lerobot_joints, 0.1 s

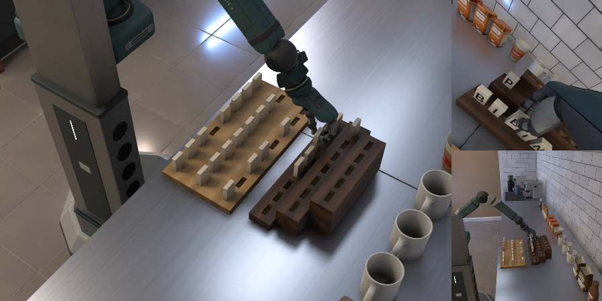R joints 89 45 89 10 3, 86 -658 954, 3 1 -100, -2 -100 -1, 7, tips 15 35 124, 25 56 126, 6 58 125. Torso joints 685. Base. Camera -867 -1091 2099, 52 39 -76, 58 -81 -2
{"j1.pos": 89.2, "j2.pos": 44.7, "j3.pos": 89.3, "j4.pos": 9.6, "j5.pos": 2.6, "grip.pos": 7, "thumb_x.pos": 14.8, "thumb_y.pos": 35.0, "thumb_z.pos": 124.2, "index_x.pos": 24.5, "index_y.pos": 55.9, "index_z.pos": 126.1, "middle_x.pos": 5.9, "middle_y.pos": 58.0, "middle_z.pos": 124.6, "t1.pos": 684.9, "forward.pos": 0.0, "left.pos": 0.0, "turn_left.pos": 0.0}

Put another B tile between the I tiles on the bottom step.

{"j1.pos": 89.0, "j2.pos": 45.7, "j3.pos": 88.8, "j4.pos": 8.8, "j5.pos": 2.7, "grip.pos": 0, "thumb_x.pos": 16.4, "thumb_y.pos": 51.3, "thumb_z.pos": 118.7, "index_x.pos": 22.0, "index_y.pos": 45.6, "index_z.pos": 122.3, "middle_x.pos": 5.5, "middle_y.pos": 51.9, "middle_z.pos": 121.9, "t1.pos": 684.9, "forward.pos": 0.2, "left.pos": 0.0, "turn_left.pos": 0.0}
